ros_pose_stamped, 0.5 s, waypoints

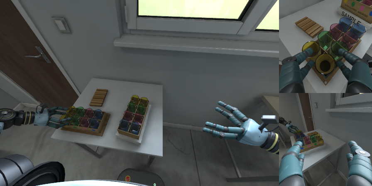R 370 -247 265, 57 79 -22, 81 -58 -2, 112, tips 19 -66 131, 19 66 131, -19 66 131, -19 -66 131. L 344 483 94, 52 -51 -68, -70 -72 0, 61, tips 19 39 131, 19 -39 131, -19 -39 131, -19 38 131. Base. Camera 128 14 627, 65 11 -75, 16 -99 0
right_pose: {position: {x: 0.3700, y: -0.2468, z: 0.2649}, orientation: {x: -0.698, y: -0.352, z: -0.552, w: 0.289}}
right_gripper: {position: 0.1117}
right_thumb: {thumb_x: 0.0186, thumb_y: -0.0659, thumb_z: 0.1312}
right_index: {index_x: 0.0186, index_y: 0.0657, index_z: 0.1312}
right_middle: {middle_x: -0.0186, middle_y: 0.0657, middle_z: 0.1312}
right_ring: {ring_x: -0.0186, ring_y: -0.0657, ring_z: 0.1312}
left_pose: {position: {x: 0.3437, y: 0.4833, z: 0.0935}, orientation: {x: 0.850, y: -0.345, z: 0.368, w: 0.151}}
left_gripper: {position: 0.0612}
left_thumb: {thumb_x: 0.0186, thumb_y: 0.0385, thumb_z: 0.1310}
left_index: {index_x: 0.0186, index_y: -0.0388, index_z: 0.1313}
left_middle: {middle_x: -0.0186, middle_y: -0.0386, middle_z: 0.1313}
left_ring: {ring_x: -0.0186, ring_y: 0.0384, ring_z: 0.1315}
base: {forward: 0.0000, left: 0.0000, turn_left: 0.000}

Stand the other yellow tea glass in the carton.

right_pose: {position: {x: 0.3699, y: -0.2469, z: 0.2648}, orientation: {x: -0.698, y: -0.352, z: -0.552, w: 0.290}}
left_pose: {position: {x: 0.3191, y: 0.5096, z: 0.1535}, orientation: {x: 0.850, y: -0.345, z: 0.368, w: 0.151}}
left_gripper: {position: 0.0894}
left_thumb: {thumb_x: 0.0186, thumb_y: 0.0535, thumb_z: 0.1310}
left_index: {index_x: 0.0186, index_y: -0.0528, index_z: 0.1313}
left_middle: {middle_x: -0.0186, middle_y: -0.0527, middle_z: 0.1312}
left_ring: {ring_x: -0.0186, ring_y: 0.0534, ring_z: 0.1315}
base: {forward: 0.0000, left: 0.0001, turn_left: 0.000}
